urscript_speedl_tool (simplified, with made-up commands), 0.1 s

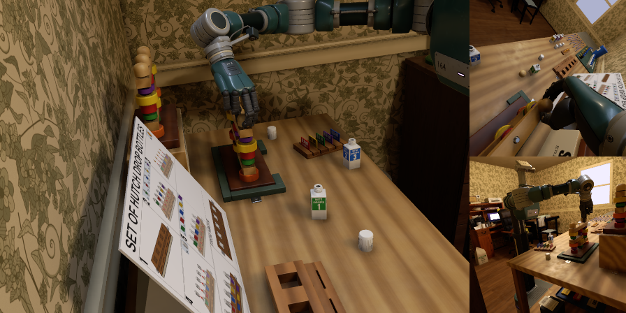R -18 393 954, -2 100 0, 47 0 -88, 25, tips 13 27 124, 23 67 124, 6 66 124, -9 40 59, -21 40 53. Base. Camera 572, -5 45 89, 100 10 0

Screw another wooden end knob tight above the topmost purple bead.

speedl(in_tool([0.000, 0.000, 0.000, 0.05, 0.03, 1.78]), a=5)
rq_move(229)
set_thumb([0.000, 0.000, 0.000])
set_index([0.000, 0.000, 0.000])
set_middle([0.000, 0.000, 0.000])
set_ring([0.000, 0.000, 0.000])
set_little([0.000, 0.000, 0.000])
set_base([0.000, 0.000, 0.00])
